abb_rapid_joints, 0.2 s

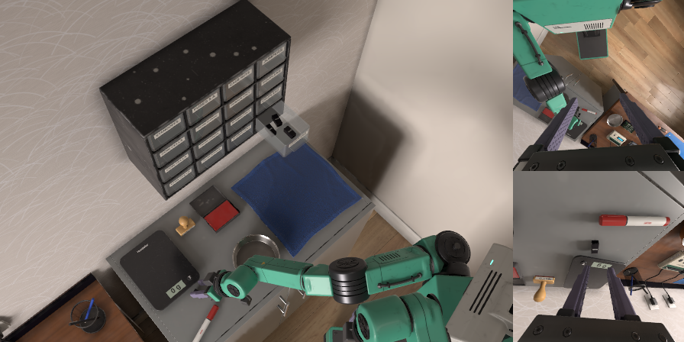R joints 99 -24 145 63 73 17 168, 698 -156 80, 58 -11 -81, 41 90 17, 32. L joints 155 21 -95 80 150 -115 72, 324 50 531, 0 0 -100, 0 100 0, 80. Torso joints 776. Camera 522 219 1551, 2 -47 -88, -100 -6 1
T_ROB_R: MoveAbsJ [99.4,-23.6,145.2,62.9,73.5,17.4,167.7], vmax, fine, tool0;
T_ROB_R: g_MoveTo 32.5;
T_ROB_L: MoveAbsJ [155.1,20.9,-94.6,80.3,150.4,-115.3,71.5], vmax, fine, tool0;
T_ROB_L: g_MoveTo 80.0;
Set_torso [775.5];

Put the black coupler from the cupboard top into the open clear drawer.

T_ROB_R: MoveAbsJ [98.0,-23.0,145.9,62.0,73.9,15.9,166.4], vmax, fine, tool0;
T_ROB_L: MoveAbsJ [155.1,20.8,-94.6,80.2,150.4,-115.3,71.5], vmax, fine, tool0;
